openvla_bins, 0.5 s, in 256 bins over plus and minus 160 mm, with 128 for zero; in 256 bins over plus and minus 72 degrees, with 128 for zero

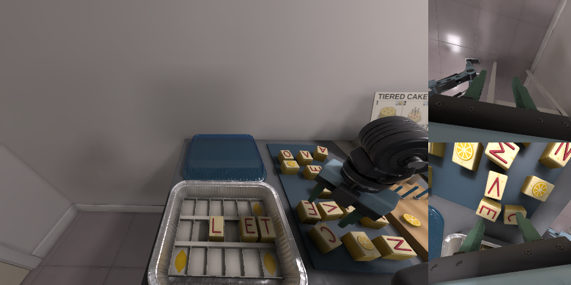R 280 165 352, -1 78 63, 56 52 -64, 61. L -415 191 224, 0 78 63, 1 -63 78, 50. Base. Head -10 38. Camera 447, 0 -78 -62

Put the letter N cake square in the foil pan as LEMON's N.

215 146 108 128 80 88 141 128 128 128 128 128 128 115 128 128 128 128 128
